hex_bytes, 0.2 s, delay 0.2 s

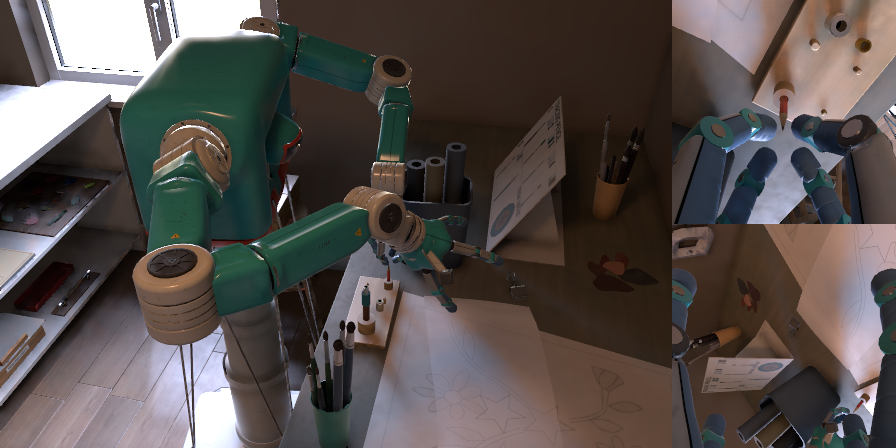R 170 660 795, 64 70 31, -74 46 49, 126, tips 0 -73 123, 72 0 123, 0 73 123, -72 0 123. L 88 924 1145, 1 100 1, -48 2 -88, 18, tips 0 16 123, 16 0 123, 0 -16 123, -16 0 123. Base. Camera 1031, -2 59 81, 100 4 0

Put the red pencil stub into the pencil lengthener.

8008008008008008000008008008008008008008008008008008008007F58058B7800800800DA8800800800800800800800800800800800800800800800
